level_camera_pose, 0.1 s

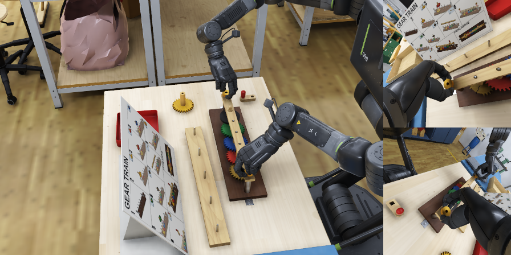R 110 972 1178, 0 100 0, 48 0 -88, 20, tips 15 30 124, 24 64 124, 6 66 125, -10 43 56, -22 42 51. L 156 971 810, 1 100 1, 95 -1 32, 21, tips 16 -29 124, 23 -64 125, 7 -65 125, -10 -43 56, -22 -42 51. Base. Camera 1084, -1 70 72, 100 2 0
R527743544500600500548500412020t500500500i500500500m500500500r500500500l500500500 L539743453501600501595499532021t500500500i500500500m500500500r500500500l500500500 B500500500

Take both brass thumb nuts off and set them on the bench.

R527742544501600500582499443005t498519493i499494498m500491497r500499500l501500501 L539743452501600500570499571006t500481494i499508498m499509497
